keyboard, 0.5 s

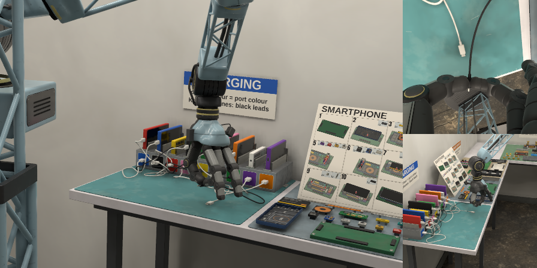R 29 428 1443, 1 100 -8, 65 -6 -76, 0, tips 0 -14 158, 30 98 175, 0 10 161, -30 97 175. Camera 495, 1 20 98, 100 -5 0

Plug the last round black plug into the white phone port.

> d16 r29 w24 i8 q34 l17 x1 thumb 0 1 0 index 0 -1 1 middle 0 -1 0 ring 0 -1 1
